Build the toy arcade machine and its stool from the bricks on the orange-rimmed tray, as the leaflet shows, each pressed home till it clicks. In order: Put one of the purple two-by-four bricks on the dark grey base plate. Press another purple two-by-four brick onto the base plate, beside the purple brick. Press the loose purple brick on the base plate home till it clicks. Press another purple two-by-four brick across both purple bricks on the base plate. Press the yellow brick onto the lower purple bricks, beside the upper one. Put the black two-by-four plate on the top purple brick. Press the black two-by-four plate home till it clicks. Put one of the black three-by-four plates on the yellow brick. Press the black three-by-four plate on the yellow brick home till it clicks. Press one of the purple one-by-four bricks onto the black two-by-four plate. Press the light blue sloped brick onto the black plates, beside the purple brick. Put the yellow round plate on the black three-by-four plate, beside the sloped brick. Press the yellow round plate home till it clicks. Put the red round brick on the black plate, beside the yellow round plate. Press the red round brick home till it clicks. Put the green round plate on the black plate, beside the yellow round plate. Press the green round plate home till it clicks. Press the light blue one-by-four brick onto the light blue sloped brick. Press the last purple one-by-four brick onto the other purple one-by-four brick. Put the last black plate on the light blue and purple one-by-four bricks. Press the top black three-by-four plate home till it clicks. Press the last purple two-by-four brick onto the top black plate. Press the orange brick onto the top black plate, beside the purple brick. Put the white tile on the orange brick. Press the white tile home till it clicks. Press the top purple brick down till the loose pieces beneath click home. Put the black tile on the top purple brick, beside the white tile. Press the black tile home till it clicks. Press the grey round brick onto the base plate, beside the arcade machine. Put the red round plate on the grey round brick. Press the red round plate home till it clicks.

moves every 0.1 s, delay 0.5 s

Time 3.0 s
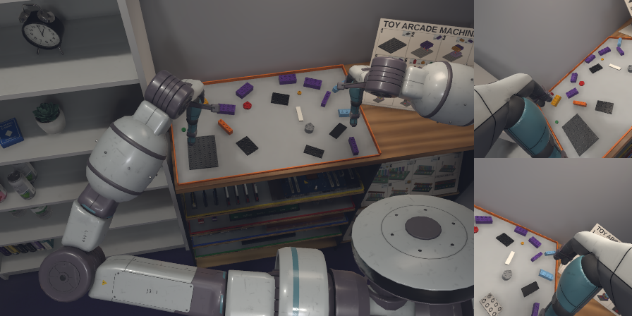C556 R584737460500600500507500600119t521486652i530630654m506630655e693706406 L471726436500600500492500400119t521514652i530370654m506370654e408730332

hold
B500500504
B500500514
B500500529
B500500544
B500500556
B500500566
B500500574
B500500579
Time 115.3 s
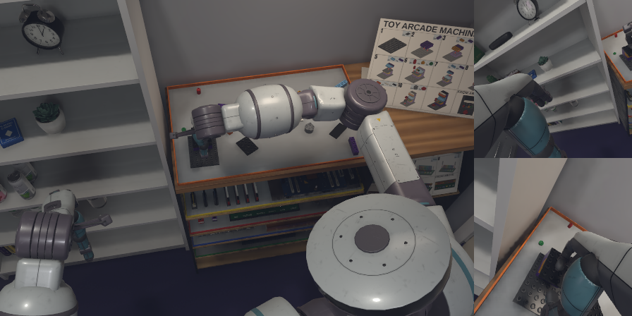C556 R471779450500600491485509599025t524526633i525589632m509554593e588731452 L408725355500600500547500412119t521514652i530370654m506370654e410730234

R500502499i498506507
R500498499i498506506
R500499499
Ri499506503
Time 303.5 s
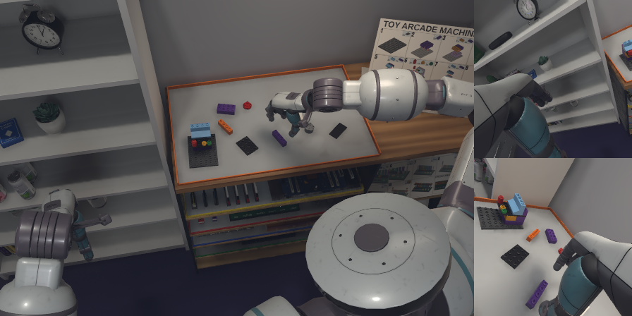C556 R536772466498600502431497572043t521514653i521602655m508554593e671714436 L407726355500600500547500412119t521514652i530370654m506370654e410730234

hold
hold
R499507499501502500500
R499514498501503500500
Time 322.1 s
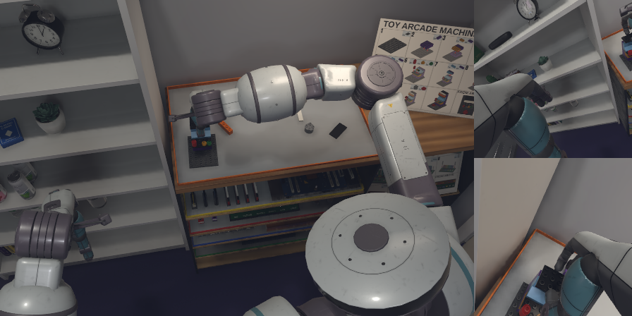C556 R469766463493600504487495599024t524527634i525588635m509555579e591705448 L408726355500600500547500412119t521514652i530370654m506370654e410730234

R500503501
R501503501
R501503502
hold
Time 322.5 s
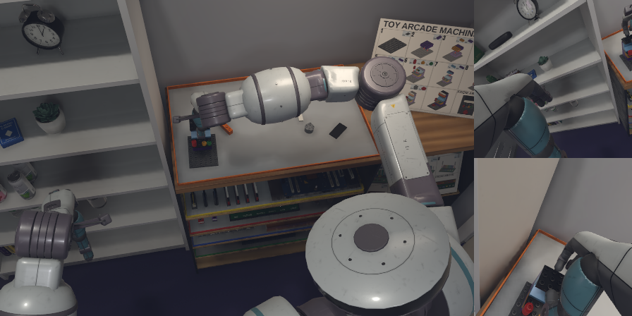C556 R469768463489599503486495599024t524527634i525588635m509555579e594707449 L407726355500600500547500412119t521514652i530370654m506370654e410730234

R500502500
hold
R500501501
hold
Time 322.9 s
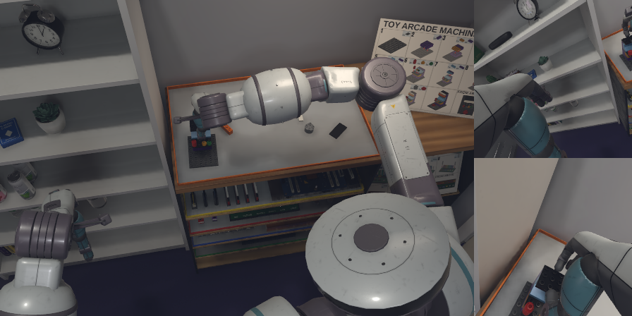C556 R469769463488599503486495599024t524527634i525588635m509555579e594707449 L407726355500600500547500412119t521514652i530370654m506370654e410730234

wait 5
R500500501t499505499i501495499m500501499
Rt499502500i500498500m500500499
Rt500499500i500501500m500499500
Rm500499501
Rt500499500i500502500
Rt500498500i500502500
Rt500497500i499503500
hold
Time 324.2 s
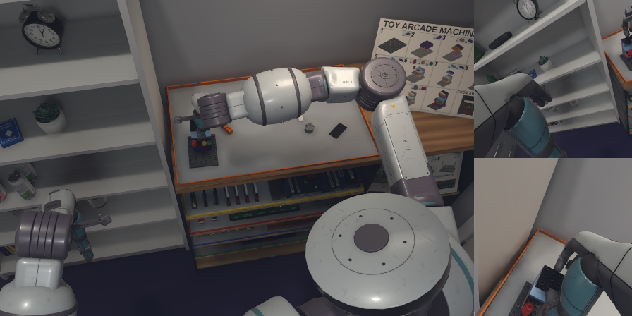C556 R469769464488599503486495599025t524526634i525589636m509555579e594708449 L407726355500600500547500412119t521514652i530370654m506370654e410730234

R500499500t500499500m500500506
R500492499m500499508e501492498
R500486499499500500500t500501500m500499509
R500485495497500497500m500500507
R501492491493500494500m500501505
R501497490492499493500
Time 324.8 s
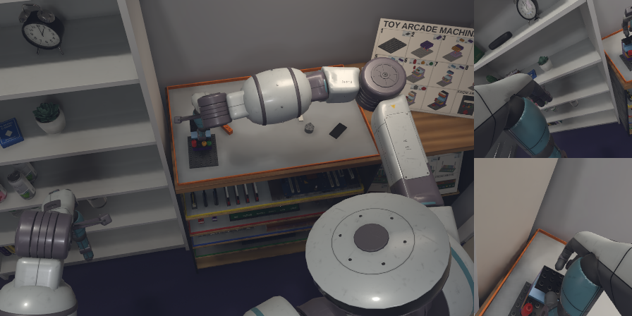C556 R469769464488599503486495599030t524523634i524592636m509555581e594708449 L407726355500600500547500412119t521514652i530370654m506370654e410730234

R501500491493499493500
R501500492494500494500m500500501
R500499492495500495500
R500501496497500497500
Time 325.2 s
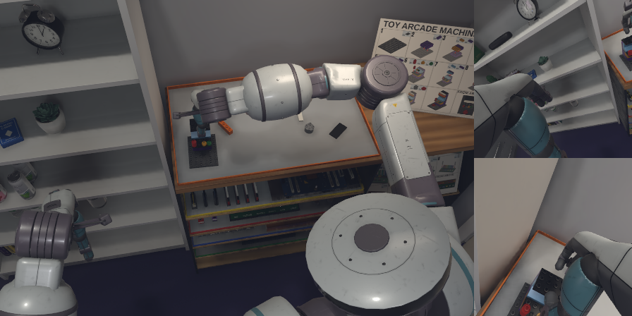C556 R469764462492600499486500599029t525524634i524592636m509554591e593704448 L408725355500600500547500412119t521514652i530370654m506370654e410730234

R500503498498499498500
R501506499
R500507500
R500508500e500500500
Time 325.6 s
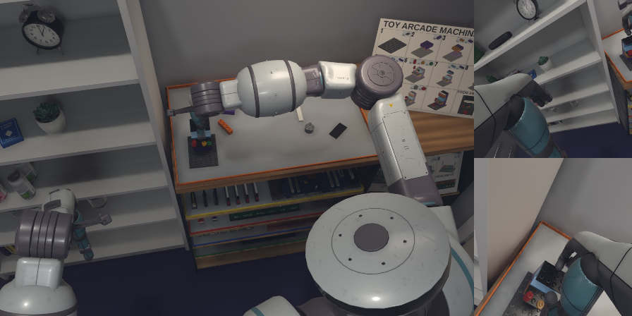C556 R470764458500599490486510599029t525524634i524592636m509554593e590704447 L407726355500600500547500412119t521514652i530370654m506370654e410730234

R500507500
R500509499
R500512499
R500515499i500500501
